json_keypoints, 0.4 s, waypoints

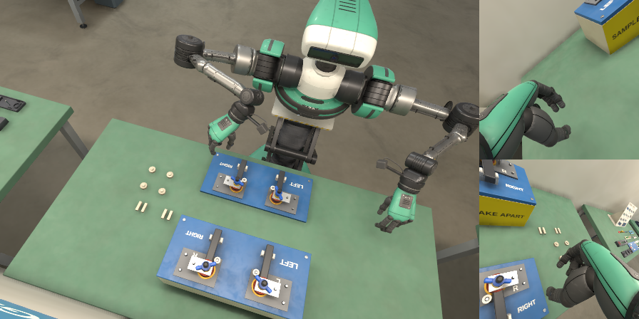R 437 -270 192, 1 -1 -100, 70 -71 1, 24, tips 15 19 125, 15 74 126, 6 43 74, -10 40 66, -21 39 59. L 501 302 152, 1 -1 -100, -100 0 -1, 32, tips 15 -23 124, 24 -70 126, 6 -70 126, -10 -40 66, -21 -39 60. Base. Camera 947 -126 990, -52 -8 -85, -27 96 8
{"right": {"points": [436.1, -269.3, 311.8, 421.1, -254.4, 191.6, 452.4, -286.0, 192.0], "thumb": [15.3, 19.2, 124.7], "index": [15.1, 74.0, 125.8], "middle": [6.4, 43.3, 74.0], "ring": [-9.7, 40.1, 65.7], "little": [-21.4, 39.1, 59.2]}, "left": {"points": [499.5, 303.4, 272.4, 474.5, 302.3, 152.2, 526.5, 302.5, 152.6], "thumb": [15.1, -23.1, 124.4], "index": [23.5, -69.8, 125.6], "middle": [6.5, -70.3, 125.8], "ring": [-9.7, -40.2, 65.7], "little": [-21.3, -38.7, 59.6]}, "base": [0.0, 0.0, 0.000]}

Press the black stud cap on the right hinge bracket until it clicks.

{"done": true}
